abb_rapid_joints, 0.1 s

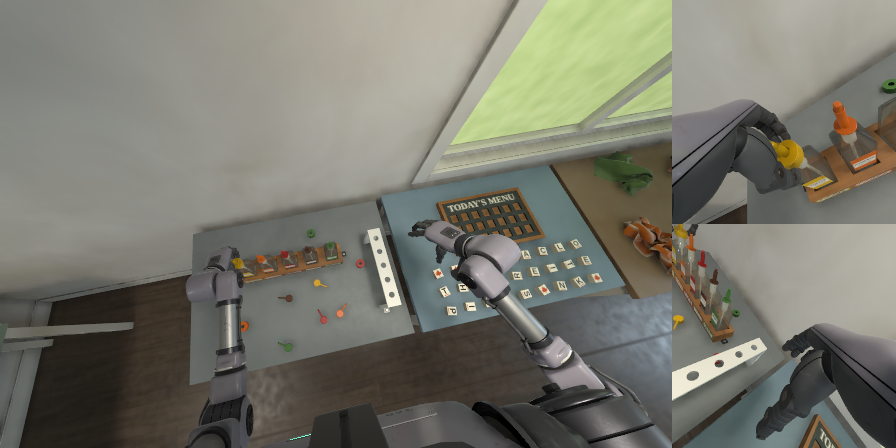R joints -27 42 131 35 -58 1, 350 -330 1092, 0 0 -100, 91 42 0, 96, tips 15 -12 123, 26 105 124, 5 106 125, -16 106 122, -40 102 103. L joints -5 6 95 4 -54 6, 454 314 957, -1 -1 -100, -100 -7 1, 42, tips 15 -19 124, 23 -75 125, 5 -76 125, -11 -40 66, -27 -38 60. Torso joints 702. Base. Camera 215 -11 1789, 35 -7 -93, -20 -98 0
T_ROB_R: MoveAbsJ [-27.4,41.5,131.2,35.4,-58.4,1.3], vmax, fine, tool0;
T_ROB_R: g_MoveTo 96.0;
T_ROB_R: Set_thumb [15.0,-12.1,123.1];
T_ROB_R: Set_index [25.9,105.5,124.4];
T_ROB_R: Set_middle [5.0,106.4,125.3];
T_ROB_R: Set_ring [-16.1,106.2,121.7];
T_ROB_R: Set_little [-39.7,102.0,103.2];
T_ROB_L: MoveAbsJ [-4.9,6.4,94.7,3.6,-53.6,5.7], vmax, fine, tool0;
T_ROB_L: g_MoveTo 41.6;
T_ROB_L: Set_thumb [15.4,-18.6,124.1];
T_ROB_L: Set_index [23.0,-74.8,125.5];
T_ROB_L: Set_middle [5.0,-75.6,125.4];
T_ROB_L: Set_ring [-11.3,-39.7,65.5];
T_ROB_L: Set_little [-27.1,-37.8,59.5];
Set_torso [702.0];
Set_base [0.0,0.0,0.0];

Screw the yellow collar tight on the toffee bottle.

T_ROB_R: MoveAbsJ [-27.3,41.4,131.2,35.5,-58.4,1.2], vmax, fine, tool0;
T_ROB_R: Set_thumb [15.0,-12.0,123.1];
T_ROB_R: Set_index [25.9,105.4,124.4];
T_ROB_R: Set_ring [-16.1,106.2,121.8];
T_ROB_L: MoveAbsJ [-3.1,-1.6,89.3,-24.8,-56.5,41.4], vmax, fine, tool0;
T_ROB_L: Set_thumb [15.3,-18.7,124.1];
T_ROB_L: Set_index [22.6,-74.9,125.5];
T_ROB_L: Set_middle [5.0,-75.5,125.5];
T_ROB_L: Set_ring [-11.5,-39.7,65.6];
T_ROB_L: Set_little [-27.3,-37.7,59.6];
Set_base [-0.2,0.0,0.0];
